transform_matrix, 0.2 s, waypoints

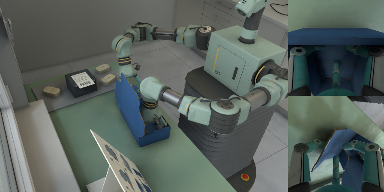R 465 -228 37, 5 45 -89, 11 88 46, 38, tips 0 -27 134, 23 14 133, -23 13 132. L 504 -2 13, 0 -1 -100, 92 39 -1, 63, tips 0 38 140, 35 -20 142, -36 -20 142. Base. Camera 955 638 839, -43 -65 -63, -85 52 4
right matrix: -0.993 0.110 0.051 0.465 0.122 0.883 0.453 -0.228 0.005 0.456 -0.890 0.037; gripper: 0.038; thumb: 0.000 -0.027 0.134; index: 0.023 0.014 0.133; middle: -0.023 0.013 0.132
left matrix: -0.391 0.920 -0.004 0.504 0.920 0.391 -0.007 -0.002 -0.005 -0.006 -1.000 0.013; gripper: 0.063; thumb: 0.000 0.038 0.140; index: 0.035 -0.020 0.142; middle: -0.036 -0.020 0.142
base: 0.000 0.000 0.000

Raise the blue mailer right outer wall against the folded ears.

right matrix: -0.992 0.112 0.050 0.466 0.123 0.892 0.435 -0.229 0.004 0.438 -0.899 0.035; gripper: 0.037; thumb: 0.000 -0.026 0.133; middle: -0.023 0.014 0.133
left matrix: -0.394 0.919 0.000 0.503 0.919 0.394 0.000 -0.002 0.000 0.000 -1.000 0.000; gripper: 0.075; thumb: 0.000 0.039 0.140; index: 0.041 -0.030 0.145; middle: -0.040 -0.022 0.144
